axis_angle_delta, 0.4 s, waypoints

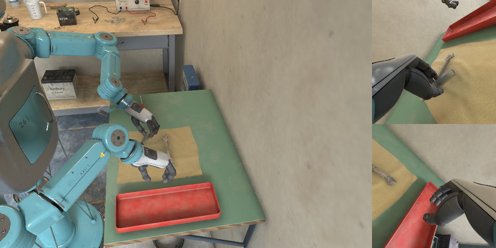R 553 -193 123, 0 -1 -100, 99 12 0, 33, tips 15 23 124, 21 71 125, 4 71 125. L 505 64 57, 22 -3 -97, -90 38 -22, 15, tips 15 -30 124, 21 -60 125, 4 -60 125. Base. Camera 606 -689 788, 4 74 -67, 100 -3 3

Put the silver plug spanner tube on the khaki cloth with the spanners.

right position: 0.0 0.0 0.0; thumb: 0.0 0.0 0.1; index: 0.0 0.0 0.0; middle: 0.0 0.0 0.0
left position: 4.0 -3.9 -0.6; rotation: -0.13 -0.16 0.98 26.7; gripper: 0.0; thumb: 0.1 -1.4 -0.4; index: -0.1 0.6 -0.2; middle: 0.0 0.4 -0.2
base: 0.0 0.0 0.0
